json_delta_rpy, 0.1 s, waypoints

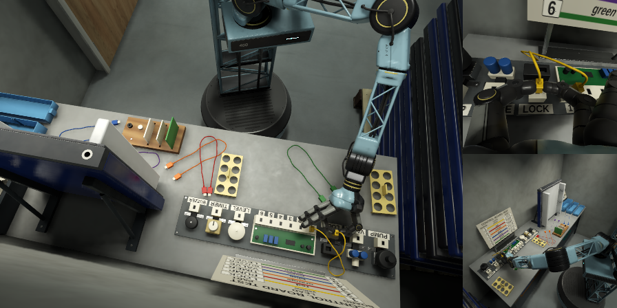R 946 156 70, 77 -38 -52, -39 -92 9, 7, tips 0 -17 157, 30 125 156, 0 13 159, -30 125 156. Base. Camera 993 -209 1140, -36 3 -93, 15 99 -3

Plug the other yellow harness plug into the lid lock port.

{"arm": {"position": {"x": 0.1, "y": 0.2, "z": -4.2}, "grip": 0.00, "thumb": {"thumb_x": 0.0, "thumb_y": 16.5, "thumb_z": -9.9}, "index": {"index_x": 0.0, "index_y": 0.2, "index_z": -0.5}, "middle": {"middle_x": 0.0, "middle_y": -28.2, "middle_z": -19.4}, "ring": {"ring_x": 0.0, "ring_y": 0.3, "ring_z": -0.3}}}
